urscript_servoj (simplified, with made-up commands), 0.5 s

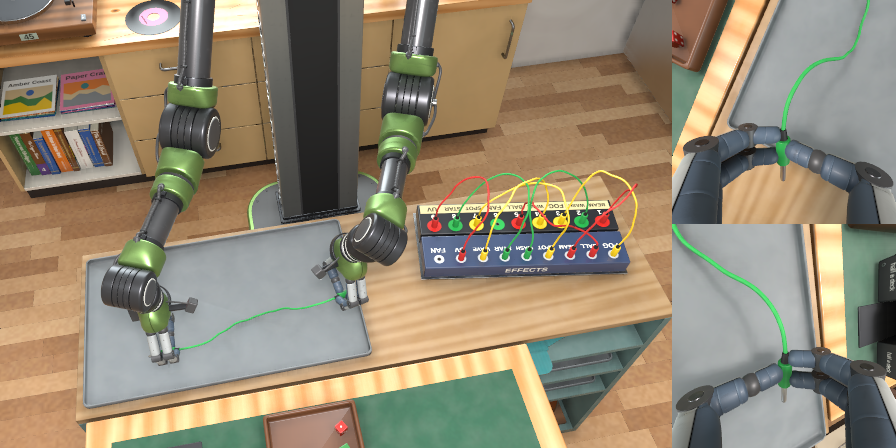R joints 23 30 60 -1 -109 -22, 618 -417 48, 37 9 -92, 93 -8 37, 4, tips 0 -10 126, 12 12 131, -12 11 131. L joints -23 31 63 33 -110 45, 582 -67 87, 18 -18 -97, -93 -35 -11, 4, tips 0 10 125, 12 -11 130, -12 -11 130. Torso joints 636. Base. Camera 1243 -205 1269, -58 11 -81, 20 98 0
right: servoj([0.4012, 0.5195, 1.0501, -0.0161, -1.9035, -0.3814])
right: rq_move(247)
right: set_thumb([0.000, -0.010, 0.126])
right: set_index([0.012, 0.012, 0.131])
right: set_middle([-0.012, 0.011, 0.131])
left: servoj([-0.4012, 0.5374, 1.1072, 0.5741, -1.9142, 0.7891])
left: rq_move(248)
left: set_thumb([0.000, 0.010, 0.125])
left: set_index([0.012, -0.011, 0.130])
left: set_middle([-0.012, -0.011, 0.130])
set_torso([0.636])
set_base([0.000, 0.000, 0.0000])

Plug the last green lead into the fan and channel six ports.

right: servoj([0.3013, 0.4498, 1.1815, 0.4653, -1.9068, -0.2393])
right: rq_move(255)
right: set_thumb([0.000, 0.007, 0.114])
right: set_index([0.012, -0.005, 0.120])
right: set_middle([-0.012, -0.006, 0.119])
left: servoj([-0.1285, 0.2974, 1.7082, 0.9458, -1.9113, 0.9659])
left: rq_move(255)
left: set_thumb([0.000, -0.006, 0.114])
left: set_index([0.012, 0.005, 0.120])
left: set_middle([-0.012, 0.004, 0.120])
